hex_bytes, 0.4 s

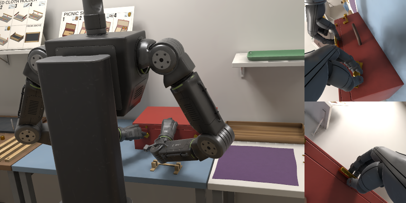R 33 543 1378, 27 36 89, 10 -93 35, 5, tips 12 28 103, 20 45 104, 5 46 105, -8 36 47, -18 35 43. L -108 589 1409, 20 40 89, -98 15 15, 4, tips 12 -30 103, 19 -42 104, 8 -49 105, -9 -36 47, -18 -35 43. Base. Camera 1468, -2 29 96, 100 8 0

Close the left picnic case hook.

800800800800800800FFF8008008008008008008008008008008008008008008007A57D97D96F16ECAC5FFF8008008008008008007F980E7F97FC7F07FE800800800800800800
